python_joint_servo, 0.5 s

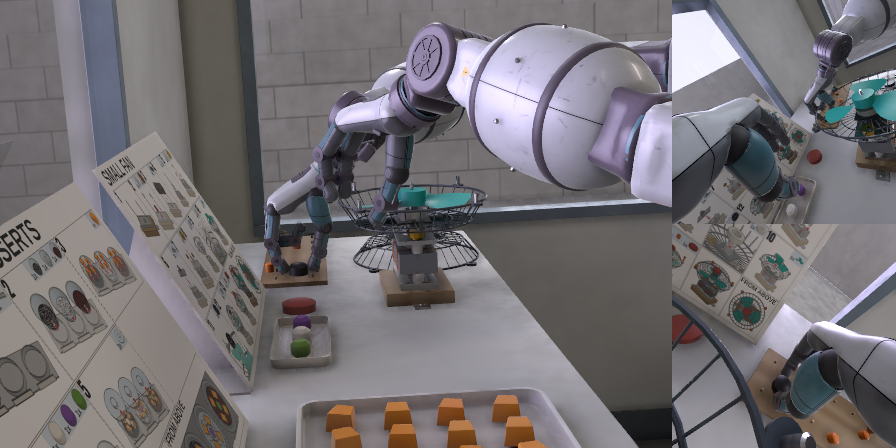R joints 128 49 -98 101 59 -59 56, 852 -189 29, 0 -1 -100, 99 12 0, 14, tips 21 35 153, 23 84 154, 9 54 93. L joints 113 59 -67 119 73 -47 19, 740 113 183, 25 -24 -94, -67 66 -35, 54, tips 22 -21 153, 34 -95 155, 9 -95 155. Torso joints 278. Base. Camera 707 1263 386, 5 -98 -20, -100 -4 -5
right.servo_j([2.228, 0.847, -1.714, 1.758, 1.037, -1.029, 0.970])
right.gripper.move(0.014)
right.move_thumb(0.021, 0.035, 0.153)
right.move_index(0.023, 0.084, 0.154)
right.move_middle(0.009, 0.054, 0.093)
left.servo_j([1.965, 1.037, -1.174, 2.083, 1.277, -0.829, 0.323])
left.gripper.move(0.054)
left.move_thumb(0.022, -0.021, 0.153)
left.move_index(0.034, -0.095, 0.155)
left.move_middle(0.009, -0.095, 0.155)
torso.move(0.278)
base.move(0.000, 0.000, 0.000)

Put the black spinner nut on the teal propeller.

right.servo_j([2.237, 0.849, -1.706, 1.761, 1.050, -1.042, 0.962])
right.gripper.move(0.000)
right.move_thumb(0.022, 0.050, 0.150)
right.move_index(0.024, 0.070, 0.152)
right.move_middle(0.009, 0.054, 0.087)
